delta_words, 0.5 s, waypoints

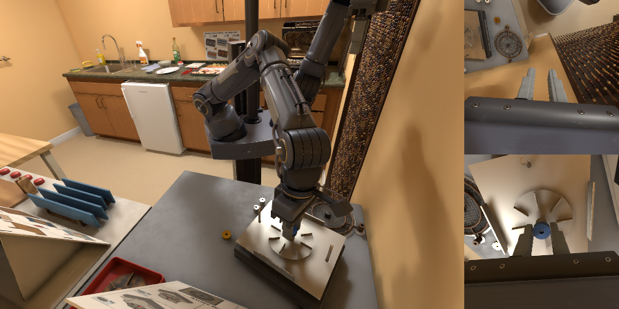R 112 428 312, 0 100 0, -71 0 -70, 26. L 316 97 609, 1 100 0, 63 0 77, 20. Base. Camera 539, -3 56 83, 100 6 0

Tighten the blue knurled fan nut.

R right 1 ccw 15 open 15 L right 1 B500500500
